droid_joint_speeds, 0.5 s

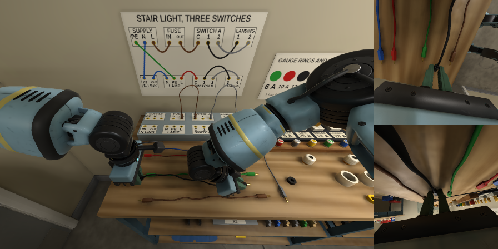R joints 133 6 -132 112 98 -94 4, 389 -188 16, 3 -73 -68, 100 4 0, 12. L joints 138 39 -117 127 97 -70 -6, 385 156 64, 0 0 -100, -100 -1 0, 12. Torso joints 412. Base. Head 0 42. Camera 194 0 466, 74 0 -67, 0 -100 0

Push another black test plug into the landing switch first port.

[0.10, 0.02, 0.09, 0.04, 0.09, -0.07, -0.03, 1.00, 0.00, 0.00, 0.00, 0.00, 0.00, 0.00, 0.00, 1.00, 0.000, 0.000, 0.000, 0.000, 0.00, 0.00]
